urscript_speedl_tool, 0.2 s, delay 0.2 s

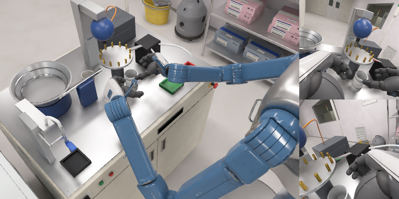R -46 980 1039, -75 64 19, 24 0 97, 92, tips 22 10 177, 33 123 178, 9 123 178, -14 57 93, -30 56 85. L -87 932 867, 48 62 61, 79 0 -62, 92, tips 21 -10 177, 33 -123 178, 9 -123 178, -14 -57 94, -31 -56 85. Camera 1134, 0 76 65, 100 0 0

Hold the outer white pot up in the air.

speedl(in_tool([0.000, 0.001, 0.000, 0.00, 0.00, 0.00]), a=5) # right
rq_move(84) # right
set_thumb([0.000, 0.000, 0.000]) # right
set_index([0.000, 0.000, 0.000]) # right
set_middle([0.000, 0.000, 0.000]) # right
set_ring([0.000, 0.000, 0.000]) # right
set_little([0.000, 0.000, 0.000]) # right
speedl(in_tool([0.013, -0.009, 0.025, -0.10, -0.01, 0.08]), a=5) # left
rq_move(84) # left
set_thumb([0.000, 0.000, 0.000]) # left
set_index([0.000, 0.000, 0.000]) # left
set_middle([0.000, 0.000, 0.000]) # left
set_ring([0.000, 0.000, 0.000]) # left
set_little([0.000, 0.000, 0.000]) # left
